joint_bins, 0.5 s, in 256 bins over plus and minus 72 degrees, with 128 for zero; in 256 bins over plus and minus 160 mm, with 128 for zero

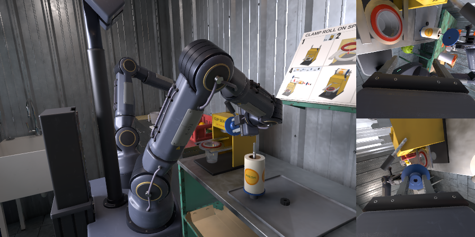R joints 26 18 28 105 45 58 -10, 456 -75 274, 15 90 -40, -19 -37 -91, 35. L joints 1 10 -11 100 31 78 -22, 406 171 256, 0 -76 -65, -1 -65 76, 96. Torso joints 524. Base. Camera -87 -753 493, 39 90 -21, 91 -41 -6

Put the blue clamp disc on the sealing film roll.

139 132 139 146 157 139 86 65 130 132 135 143 164 126 112 223 128 128 128 128
